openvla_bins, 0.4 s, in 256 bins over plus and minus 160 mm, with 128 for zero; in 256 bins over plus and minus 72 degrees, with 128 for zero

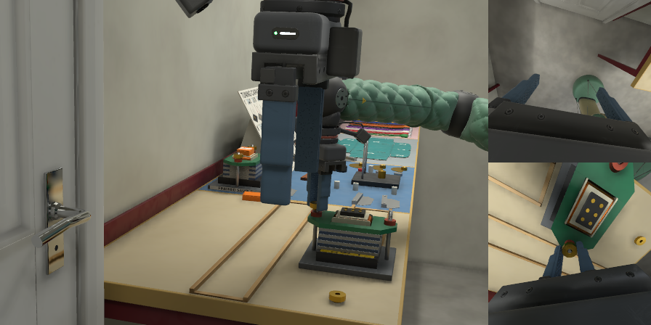R 144 78 1229, -4 98 20, 41 19 -89, 27. L 39 7 499, -4 98 20, 27 -18 95, 110. Base. Camera 422, 4 -98 -19

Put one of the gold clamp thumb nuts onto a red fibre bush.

128 128 127 124 208 144 0 128 128 128 128 128 128 255 128 128 128
